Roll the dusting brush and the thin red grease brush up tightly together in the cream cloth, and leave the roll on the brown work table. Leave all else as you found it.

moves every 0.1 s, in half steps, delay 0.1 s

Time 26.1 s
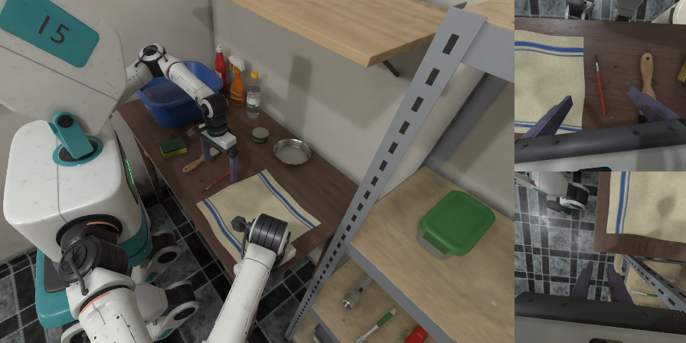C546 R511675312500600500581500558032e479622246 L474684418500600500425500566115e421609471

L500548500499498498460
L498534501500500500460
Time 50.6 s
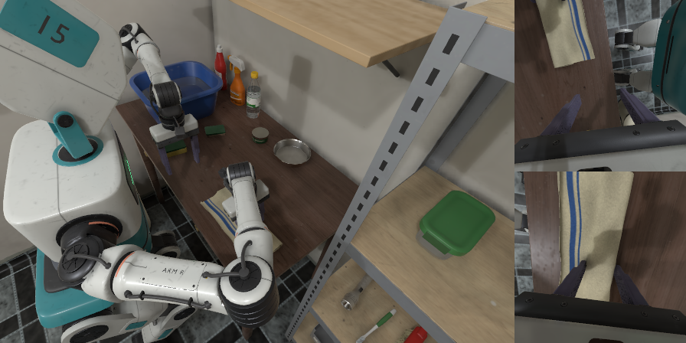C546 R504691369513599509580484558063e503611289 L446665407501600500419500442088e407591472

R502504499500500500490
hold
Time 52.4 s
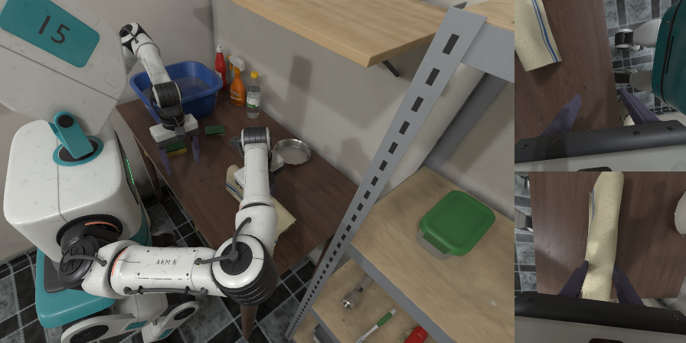C546 R512667375513599509580484558053e501601294 L446665407501600500419500442088e407591472

hold
hold
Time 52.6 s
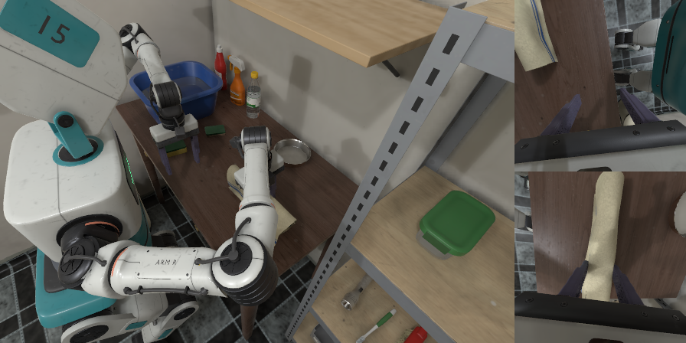C546 R513667375513599509580484558053e501601294 L446665407501600500419500442088e407591472

R500502500
R496512498
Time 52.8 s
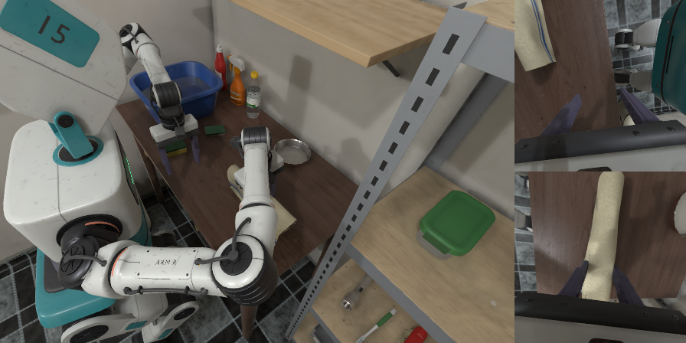C546 R513667375513599509580484558053e501601294 L446665407501600500419500442088e407591472

R491524494
R483536487
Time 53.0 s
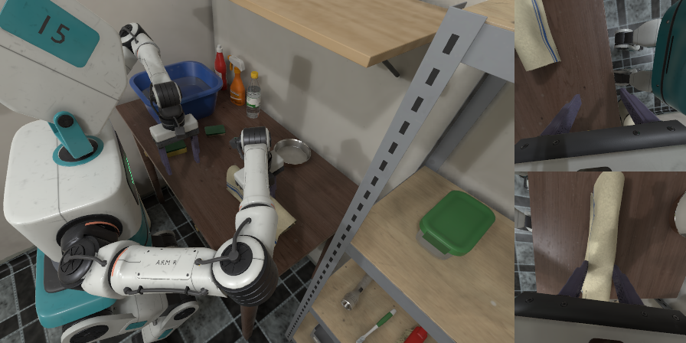C546 R512668375513599509580484558053e501602293 L446665407501600500419500442088e407591472

R477542482
R471544477
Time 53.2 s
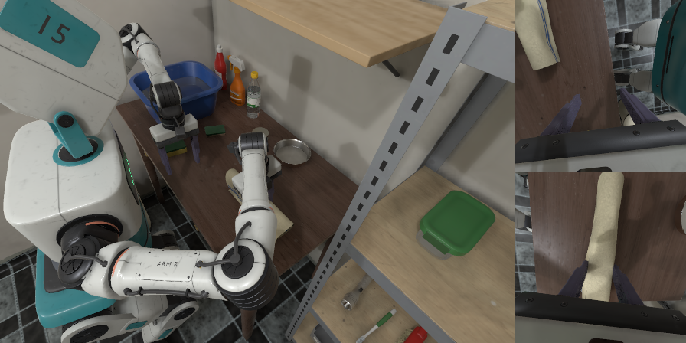C546 R510672374513599509580484558053e501603292 L446665407501600500419500442088e407591472

R468542476
R467540475
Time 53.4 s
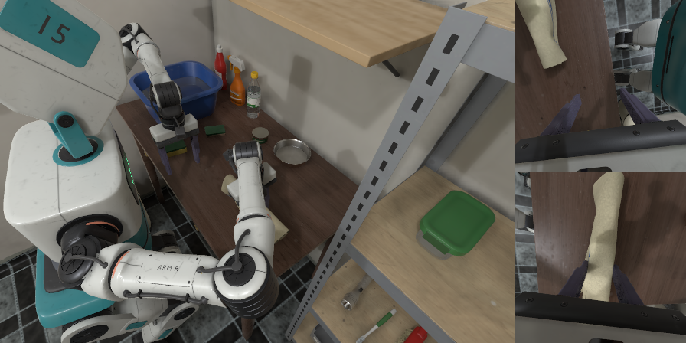C546 R506679370513599509580484558053e501606289 L446665407501600500419500442088e407591472

R465540476
R467540475e498508484
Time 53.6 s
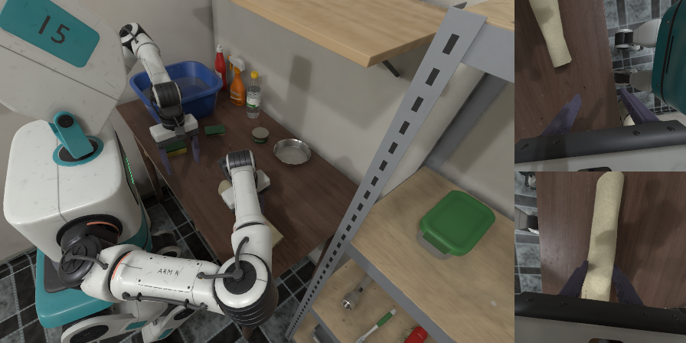C546 R504682368513599509580484558053e501607288 L446665407501600500419500442088e407591472

R467538475
R469524478
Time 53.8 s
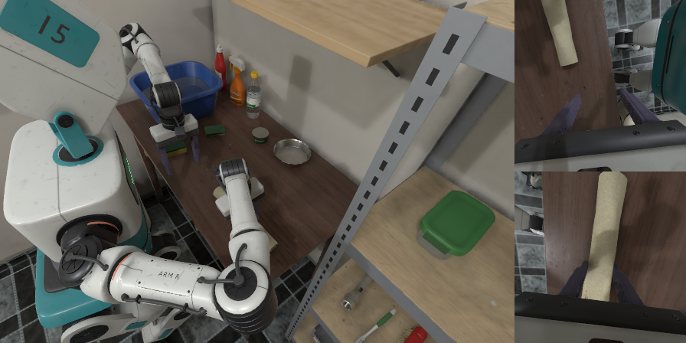C546 R500687366513599509580484558053e501608286 L446665407501600500419500442088e407591472

R474512482
R482504486
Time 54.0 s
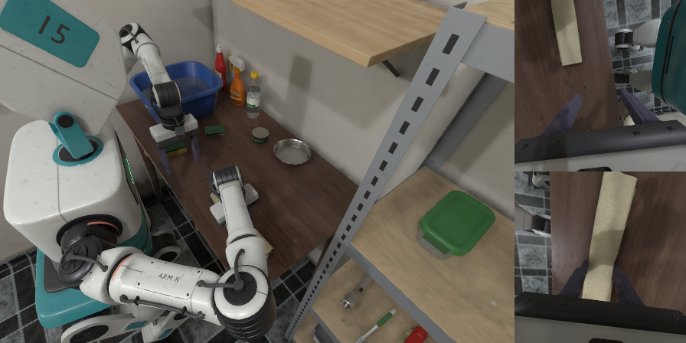C546 R496690363513599509580484558053e501609284 L446665407501600500419500442088e407591472

R487504489
R492502493
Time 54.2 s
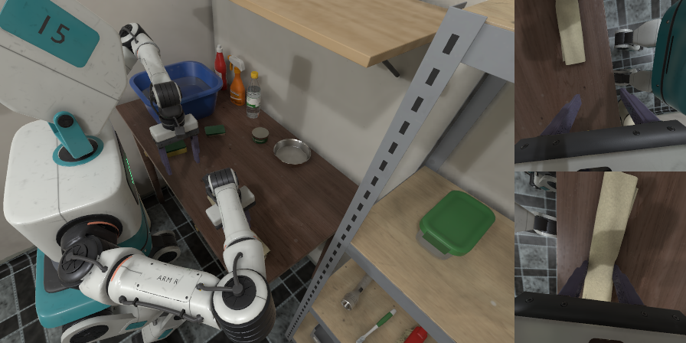C546 R494690362513599509580484558053e501610283 L446665407501600500419500442088e407591472

R496502498
hold
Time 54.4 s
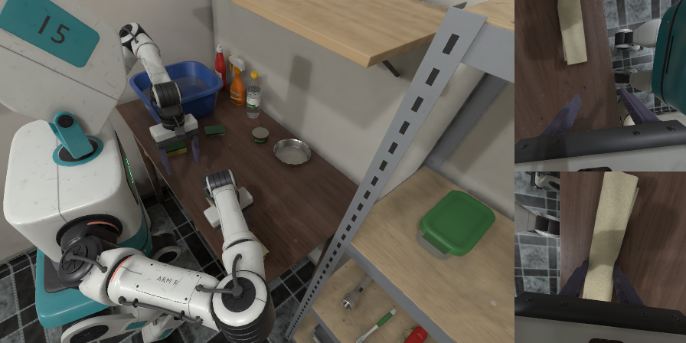C546 R493690361513599509580484558053e501610282 L446665407501600500419500442088e407591472

hold
hold
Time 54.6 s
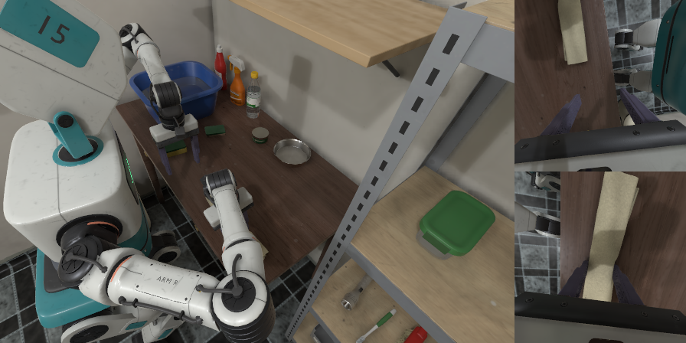C546 R493690361513599509580484558053e501610283 L446665407501600500419500442088e407591472

R500502500500500500529
hold
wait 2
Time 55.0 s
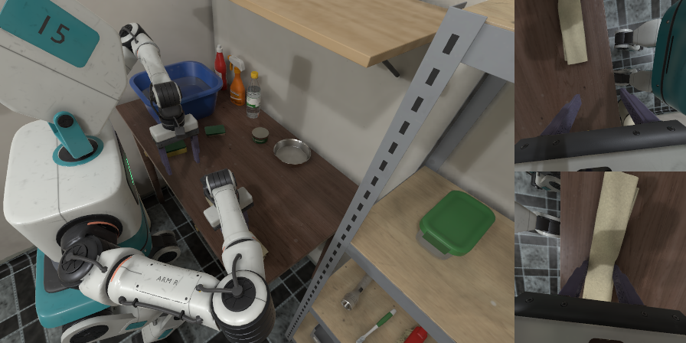C546 R493690361513599509580484558053e501610283 L446665407501600500419500442088e407591472

hold
hold
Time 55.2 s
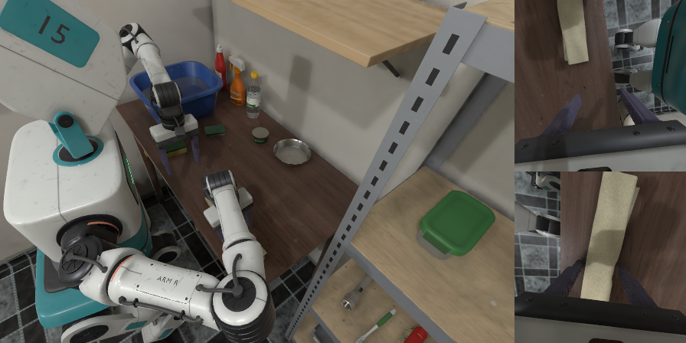C546 R493690361513599509580484558082e501610283 L446665407501600500419500442088e407591472

R500496500
R500474497
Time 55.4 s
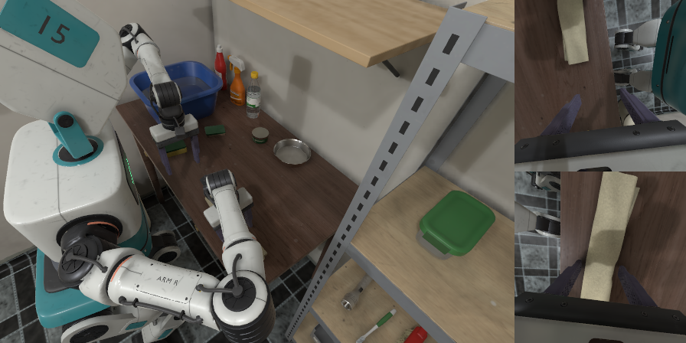C546 R493690361513599509580484558082e501610283 L446665407501600500419500442088e407591472

R502448489500500500505
R505424469 L500500500
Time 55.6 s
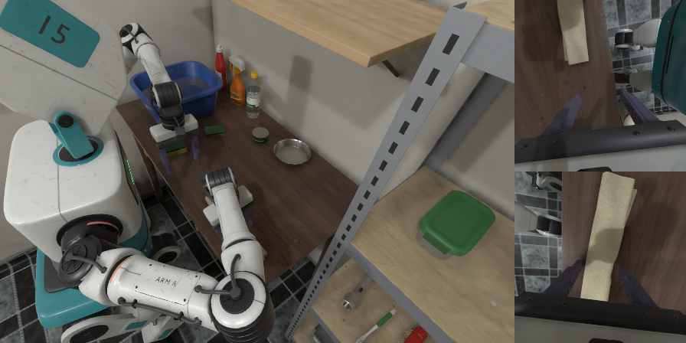C546 R493686360513599509580484558082e500609282 L446665407501600500419500442088e407591472

R507408445500500500513
R509416421e455492411
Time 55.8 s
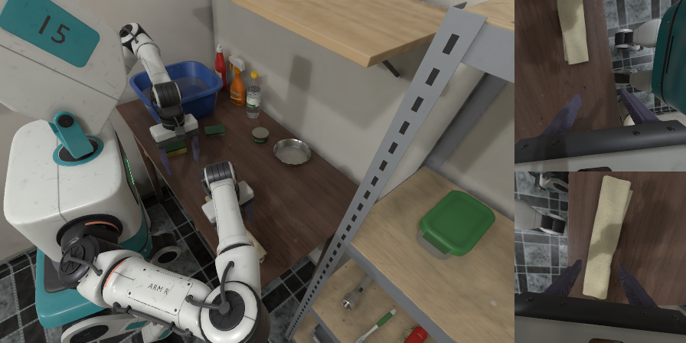C546 R494677356513599509580484558082e498607278 L446665407501600499419500442088e407591472

R513432409498500501518e450508408
R511454420e456518423
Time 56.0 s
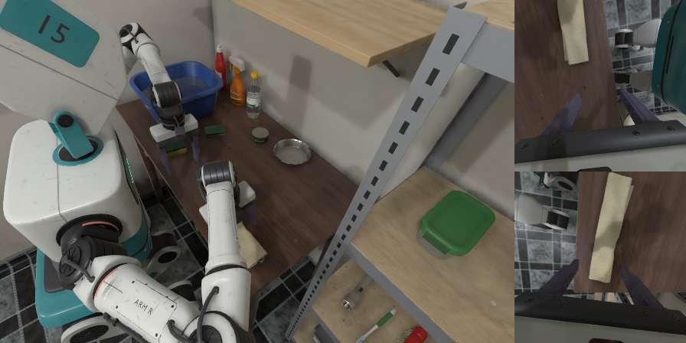C546 R495668347513599510580483558100e493606268 L446665407501600499419500442088e407591472

R507474438
R505488466
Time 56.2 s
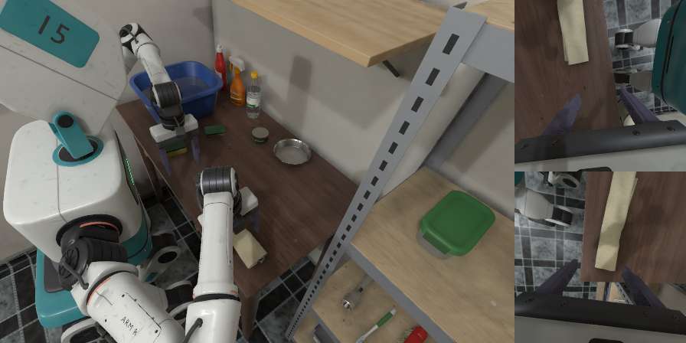C546 R496664338513599510580484558100e487608259 L446665407501600499419500442088e407591472

R502496489
hold
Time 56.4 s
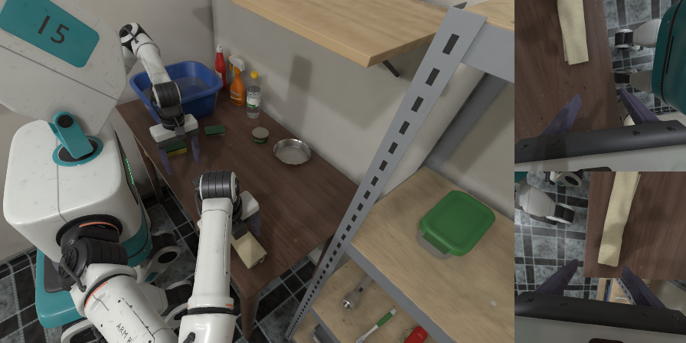C546 R496663336513599509580484558100e485610255 L446665407501600499419500442088e407591472

hold
hold
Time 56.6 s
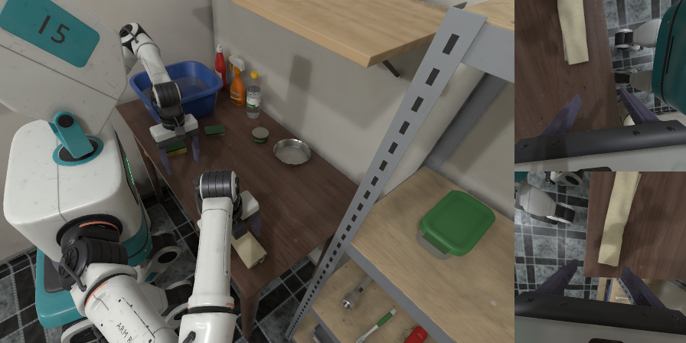C546 R496663336513599509580484558100e485610255 L446665407501600500419500442088e407591472

hold
hold
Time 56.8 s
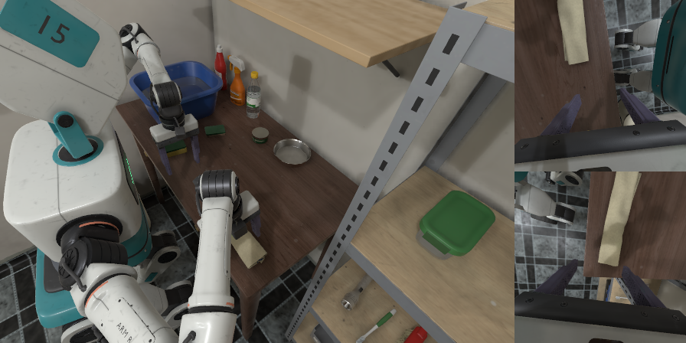C546 R496663336513599509580484558100e485609256 L446665407501600500419500442088e407591472

hold
hold
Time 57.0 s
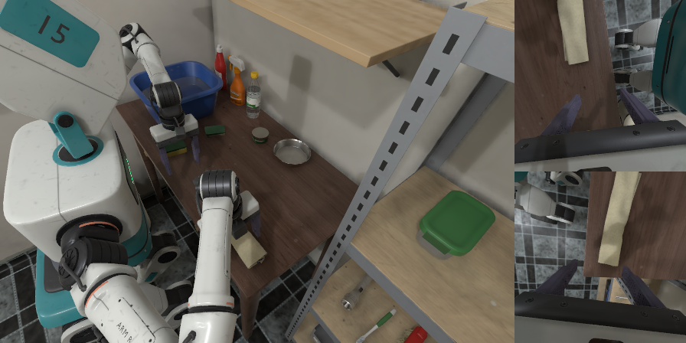C546 R496663336513599509580484558100e485609256 L446665407501600500419500442088e407591472

hold
hold
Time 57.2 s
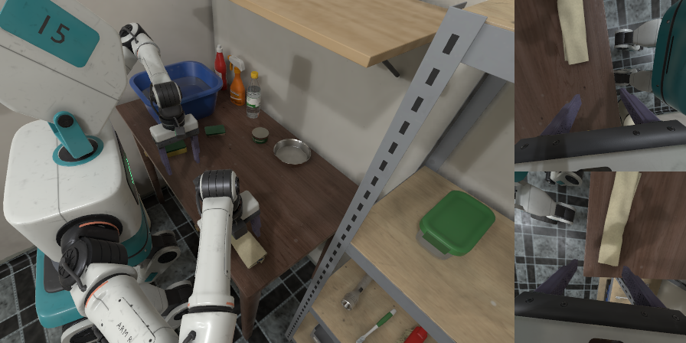C546 R496663336513599509580485558100e485609256 L446665407501600500419500442088e407591472

done
